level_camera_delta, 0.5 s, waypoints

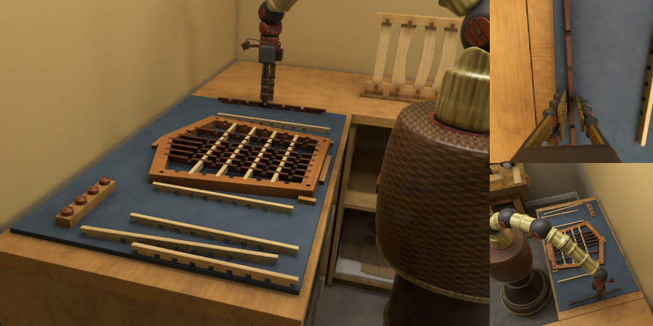R 94 482 1584, 0 100 0, -23 0 -97, 19. Base. Camera 537, 2 42 91, 100 -4 0

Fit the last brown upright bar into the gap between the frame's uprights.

R500516500500500500500 B500500500
